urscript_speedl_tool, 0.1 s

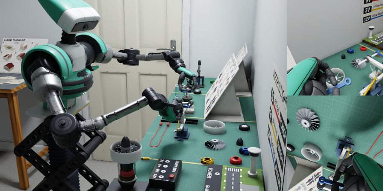R 152 467 1365, 61 -8 79, -1 99 11, 0, tips 17 36 105, 19 55 109, 6 46 62, -10 43 56, -22 42 51. L 195 459 1533, -13 86 -49, -88 14 46, 0, tips 18 -35 106, 20 -54 108, 6 -45 62, -10 -43 56, -22 -42 51. Base. Camera 617, -1 29 96, 100 2 0

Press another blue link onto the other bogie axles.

speedl(in_tool([0.031, -0.014, -0.060, 0.00, 0.00, 0.00]), a=5) # right
rq_move(255) # right
set_thumb([0.000, 0.000, 0.000]) # right
set_index([0.000, 0.000, 0.000]) # right
set_middle([0.000, 0.000, 0.000]) # right
set_ring([0.000, 0.000, 0.000]) # right
set_little([0.000, 0.000, 0.000]) # right
speedl(in_tool([0.000, 0.000, 0.000, 0.00, 0.00, 0.00]), a=5) # left
rq_move(255) # left
set_thumb([0.000, 0.000, 0.000]) # left
set_index([0.000, 0.000, 0.000]) # left
set_middle([0.000, 0.000, 0.000]) # left
set_ring([0.000, 0.000, 0.000]) # left
set_little([0.000, 0.000, 0.000]) # left
set_base([0.000, 0.000, 0.00])
